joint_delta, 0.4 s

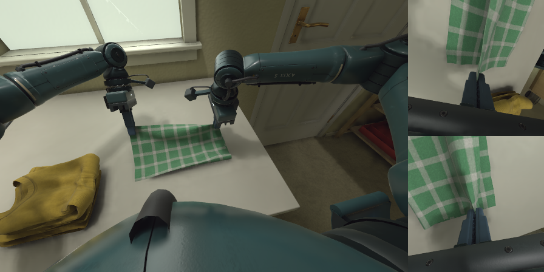R joints 96 42 -98 113 -100 80 -18, 458 -150 864, 22 -1 -97, 97 -1 22, 2. L joints 88 18 -91 60 109 -109 -45, 487 120 868, -48 1 -88, -88 1 48, 2. Torso joints 299. Base. Head -14 48. Camera 106 -19 1224, 64 -16 -75, -24 -97 0

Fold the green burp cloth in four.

R468496481494444467511501 L465446489379482487431498 B500500500
